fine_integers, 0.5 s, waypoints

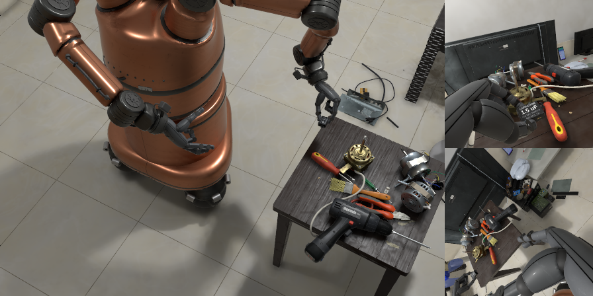R 318 343 348, -85 49 -21, 47 49 -74, 81, tips 12 -11 103, 20 89 104, 5 89 105, -8 34 55. L -40 556 121, 64 14 -76, 3 -99 -15, 9, tips 14 -24 104, 13 -55 105, 5 -38 52, -8 -36 46. Camera 1039 821 1460, -50 -30 -81, -48 88 -2
31824,34328,34808,-11363,-13777,2347,8060,1233,-1069,10315,2036,8893,10438,505,8939,10542,-846,3382,5538,-4007,55638,12060,-28086,421,-10153,949,1363,-2442,10390,1334,-5513,10520,547,-3789,5246,-826,-3575,4649

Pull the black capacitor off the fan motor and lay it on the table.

31827,34330,34804,-11365,-13776,2349,8060,1236,-1098,10309,2031,8912,10455,499,8959,10539,-845,3385,5584,-7584,59733,3777,-28414,-4020,-9977,0,1572,-4305,9718,1595,-3614,9837,549,-3791,5238,-824,-3579,4641
